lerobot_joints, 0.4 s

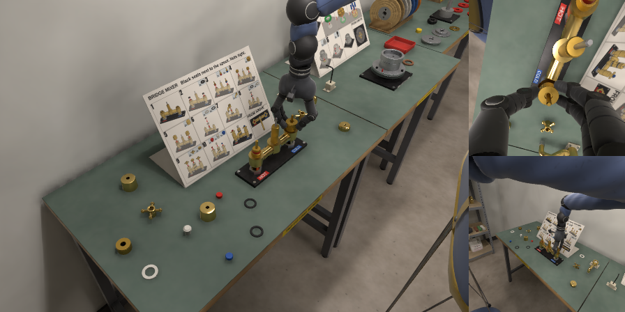R joints 83 64 -106 117 -71 -13 140, 590 -402 111, 1 0 -100, 100 3 1, 27, tips 0 -25 176, 15 22 177, -15 27 178. Torso joints 901. Camera 313 507 844, 34 -64 -69, -88 -47 0
{"j1.pos": 83.2, "j2.pos": 63.9, "j3.pos": -106.3, "j4.pos": 117.3, "j5.pos": -70.8, "j6.pos": -13.2, "j7.pos": 139.9, "grip.pos": 18, "thumb_x.pos": 0.0, "thumb_y.pos": -24.7, "thumb_z.pos": 176.3, "index_x.pos": 15.2, "index_y.pos": 22.3, "index_z.pos": 177.3, "middle_x.pos": -15.2, "middle_y.pos": 27.0, "middle_z.pos": 178.5, "t1.pos": 900.8}

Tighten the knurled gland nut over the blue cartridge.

{"j1.pos": 83.2, "j2.pos": 64.1, "j3.pos": -106.3, "j4.pos": 117.1, "j5.pos": -70.8, "j6.pos": -13.1, "j7.pos": 139.8, "grip.pos": 23, "thumb_x.pos": 0.0, "thumb_y.pos": -29.6, "thumb_z.pos": 176.6, "index_x.pos": 15.2, "index_y.pos": 27.3, "index_z.pos": 177.6, "middle_x.pos": -15.2, "middle_y.pos": 32.1, "middle_z.pos": 178.6, "t1.pos": 900.8}
